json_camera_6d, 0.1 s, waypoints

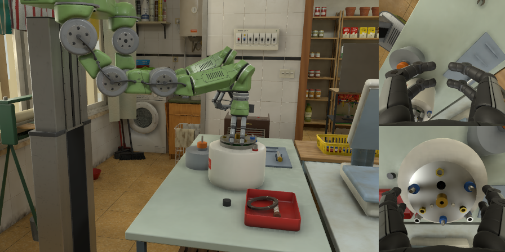R 187 47 1327, -4 98 21, 18 -20 96, 126, tips 19 -85 140, 18 85 140, -18 85 140, -18 -85 140. L 174 -75 1638, -1 98 21, 88 -9 47, 20, tips 19 18 131, 18 -18 131, -18 -18 131, -18 18 130. Base. Camera 503, 1 -98 -21
{"right": {"position": [0.187, 0.047, 1.327], "rotation": [-0.983, -0.078, 0.167, 0.180, -0.196, 0.964], "gripper": 0.126, "thumb": [0.019, -0.085, 0.140], "index": [0.018, 0.085, 0.140], "middle": [-0.018, 0.085, 0.140], "ring": [-0.018, -0.085, 0.140]}, "left": {"position": [0.174, -0.075, 1.638], "rotation": [-0.480, -0.189, 0.857, 0.877, -0.093, 0.471], "gripper": 0.020, "thumb": [0.019, 0.018, 0.131], "index": [0.018, -0.018, 0.131], "middle": [-0.018, -0.018, 0.131], "ring": [-0.018, 0.018, 0.130]}, "base": [0.000, 0.000, 0.000]}

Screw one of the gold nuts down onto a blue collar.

{"right": {"position": [0.187, 0.032, 1.324], "rotation": [-0.983, -0.078, 0.167, 0.180, -0.196, 0.964], "gripper": 0.126, "thumb": [0.019, -0.085, 0.140], "index": [0.018, 0.085, 0.140], "middle": [-0.018, 0.085, 0.140], "ring": [-0.018, -0.085, 0.140]}, "left": {"position": [0.184, -0.071, 1.619], "rotation": [-0.474, -0.190, 0.860, 0.880, -0.093, 0.465], "gripper": 0.020, "thumb": [0.019, 0.019, 0.130], "index": [0.018, -0.019, 0.131], "middle": [-0.018, -0.019, 0.131], "ring": [-0.018, 0.018, 0.130]}, "base": [0.001, -0.001, 0.001]}
